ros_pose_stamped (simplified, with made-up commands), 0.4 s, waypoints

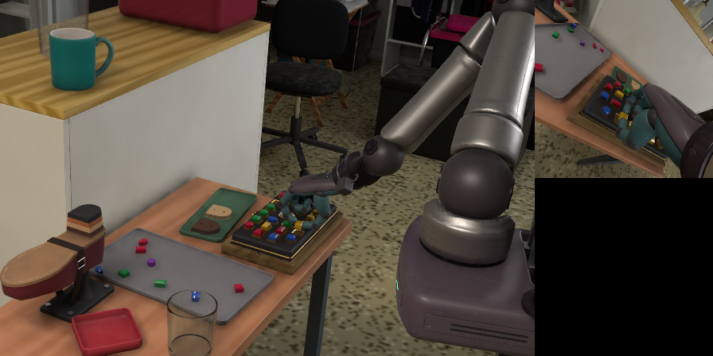R 352 -236 840, 16 -4 -99, 95 -26 17, 4, tips 18 32 107, 18 59 108, 7 45 63, -10 42 56, -22 42 51. Camera 209 1179 1584, 14 -90 -41, -98 -18 8
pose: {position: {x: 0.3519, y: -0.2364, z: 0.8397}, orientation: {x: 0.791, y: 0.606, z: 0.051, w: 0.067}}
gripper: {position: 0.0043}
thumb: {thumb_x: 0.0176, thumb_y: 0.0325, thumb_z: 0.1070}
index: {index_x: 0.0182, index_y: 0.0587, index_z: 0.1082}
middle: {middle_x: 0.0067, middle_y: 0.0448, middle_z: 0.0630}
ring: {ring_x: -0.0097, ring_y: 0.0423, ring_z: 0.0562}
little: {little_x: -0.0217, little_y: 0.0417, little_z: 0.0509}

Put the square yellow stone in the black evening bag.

pose: {position: {x: 0.3524, y: -0.2353, z: 0.8306}, orientation: {x: 0.794, y: 0.602, z: 0.051, w: 0.067}}
gripper: {position: 0.0000}
thumb: {thumb_x: 0.0180, thumb_y: 0.0389, thumb_z: 0.1035}
index: {index_x: 0.0193, index_y: 0.0526, index_z: 0.1053}
middle: {middle_x: 0.0068, middle_y: 0.0448, middle_z: 0.0630}
ring: {ring_x: -0.0099, ring_y: 0.0417, ring_z: 0.0564}
little: {little_x: -0.0209, little_y: 0.0410, little_z: 0.0517}
